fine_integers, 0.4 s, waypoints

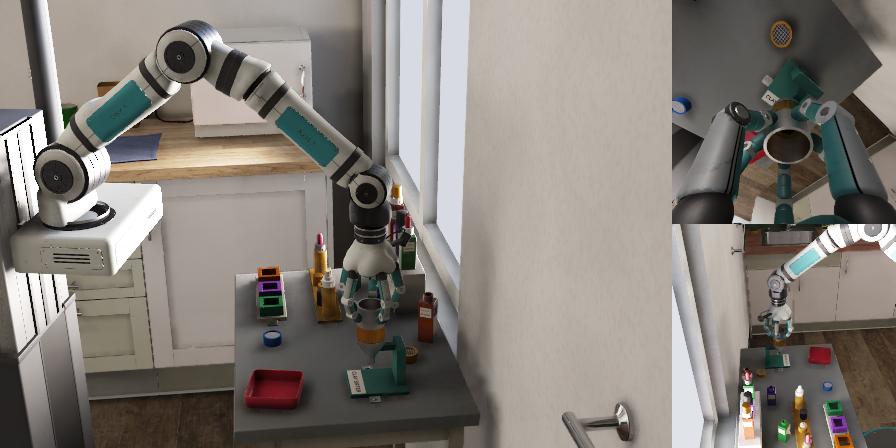R 652 -63 165, -1 0 -100, -4 -100 0, 48, tips 0 -26 146, 28 -12 147, 23 28 146, -19 28 145, -26 -8 146. Camera 788 -1594 968, -12 92 -38, 99 12 -2
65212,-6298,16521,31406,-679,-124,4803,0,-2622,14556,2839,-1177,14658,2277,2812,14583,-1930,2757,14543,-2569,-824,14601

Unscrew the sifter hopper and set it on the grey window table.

65312,-6912,16623,28827,12539,-71,3286,0,199,12820,-1236,567,11670,-415,-561,12038,437,-418,12192,1224,466,11778
